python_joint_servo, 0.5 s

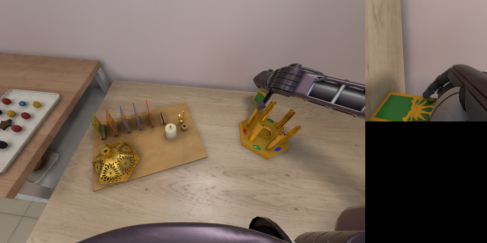R joints 88 65 -102 110 36 -57 30, 550 -308 90, 23 -50 -84, 91 41 0, 24, tips 13 14 105, 13 64 105, 5 37 57, -8 35 50, -18 34 45. Torso joints 556. Base. Head 0 56. Camera 122 -3 516, 56 0 -83, 0 -100 0
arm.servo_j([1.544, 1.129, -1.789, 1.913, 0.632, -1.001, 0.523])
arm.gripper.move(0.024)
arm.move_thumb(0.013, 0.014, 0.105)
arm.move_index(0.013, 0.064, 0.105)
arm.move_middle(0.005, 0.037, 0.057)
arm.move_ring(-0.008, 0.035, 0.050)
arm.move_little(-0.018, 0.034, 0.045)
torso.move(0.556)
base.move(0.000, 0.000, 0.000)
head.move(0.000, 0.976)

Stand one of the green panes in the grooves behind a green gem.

arm.servo_j([1.559, 1.131, -1.779, 1.951, 0.597, -1.054, 0.528])
arm.gripper.move(0.009)
arm.move_thumb(0.013, 0.018, 0.105)
arm.move_index(0.013, 0.060, 0.105)
arm.move_ring(-0.009, 0.035, 0.050)
